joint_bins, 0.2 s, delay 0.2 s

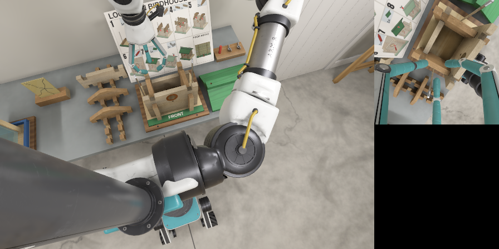R joints 110 42 -90 112 -76 96 72, 420 -101 239, 4 -1 -100, -100 3 -4, 38, tips 0 -26 200, 22 13 199, -22 13 199. Torso joints 362. Base. Camera -38 -97 792, 35 -9 -93, -32 -95 -3

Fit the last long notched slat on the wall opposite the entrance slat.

120 107 124 103 122 122 124 58 128 128 128 128 128 128 127 128 128 128 128 128 128
